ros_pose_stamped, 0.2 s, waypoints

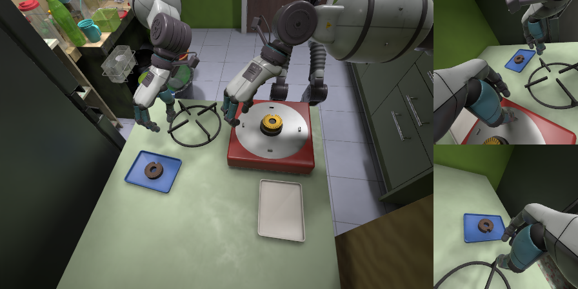R 738 -537 107, 12 3 -99, 72 -69 6, 31, tips 21 32 153, 30 83 155, 6 83 154. L 712 -294 140, -2 -9 -100, -77 64 -4, 30, tips 22 -33 154, 30 -83 155, 5 -83 155. Camera 1120 -258 602, -53 -16 -84, -15 98 -9
right_pose: {position: {x: 0.7383, y: -0.5372, z: 0.1066}, orientation: {x: 0.916, y: 0.396, z: 0.059, w: 0.008}}
right_gripper: {position: 0.0309}
right_thumb: {thumb_x: 0.0213, thumb_y: 0.0319, thumb_z: 0.1532}
right_index: {index_x: 0.0298, index_y: 0.0834, index_z: 0.1548}
right_middle: {middle_x: 0.0057, middle_y: 0.0830, middle_z: 0.1542}
left_pose: {position: {x: 0.7124, y: -0.2941, z: 0.1399}, orientation: {x: 0.425, y: -0.904, z: 0.037, w: 0.026}}
left_gripper: {position: 0.0296}
left_thumb: {thumb_x: 0.0216, thumb_y: -0.0332, thumb_z: 0.1535}
left_index: {index_x: 0.0301, index_y: -0.0834, index_z: 0.1551}
left_middle: {middle_x: 0.0054, middle_y: -0.0829, middle_z: 0.1548}

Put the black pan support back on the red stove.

right_pose: {position: {x: 0.6429, y: -0.5254, z: 0.0996}, orientation: {x: 0.917, y: 0.396, z: 0.057, w: 0.004}}
right_gripper: {position: 0.0262}
right_thumb: {thumb_x: 0.0213, thumb_y: 0.0329, thumb_z: 0.1532}
right_index: {index_x: 0.0298, index_y: 0.0813, index_z: 0.1548}
right_middle: {middle_x: 0.0057, middle_y: 0.0818, middle_z: 0.1542}
left_pose: {position: {x: 0.7175, y: -0.3654, z: 0.1212}, orientation: {x: 0.423, y: -0.905, z: 0.041, w: 0.027}}
left_gripper: {position: 0.0261}
left_thumb: {thumb_x: 0.0215, thumb_y: -0.0344, thumb_z: 0.1535}
left_index: {index_x: 0.0301, index_y: -0.0811, index_z: 0.1551}
left_middle: {middle_x: 0.0054, middle_y: -0.0810, middle_z: 0.1548}
